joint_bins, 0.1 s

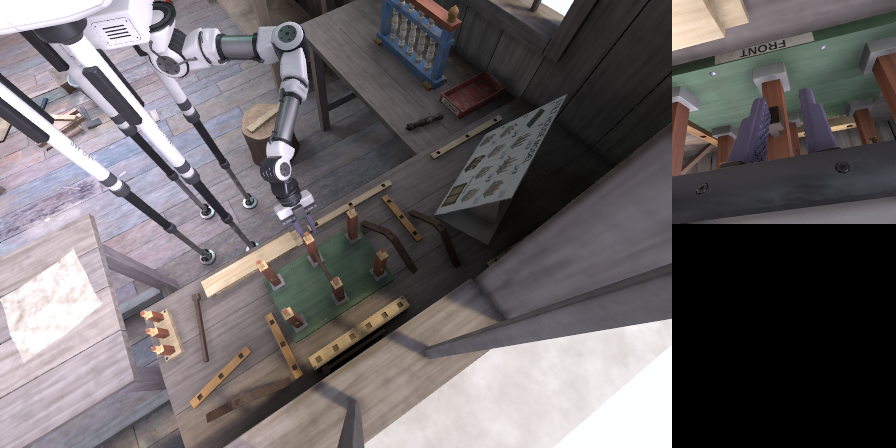R joints 9 94 107 105 -62 -53 -58, 525 -529 105, 19 -49 -85, 93 36 0, 28. Torso joints 666. Base. Camera 586 -932 956, 3 43 -90, 98 -19 -6

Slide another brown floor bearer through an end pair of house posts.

130 128 127 125 126 128 130 64 128 128 128 128
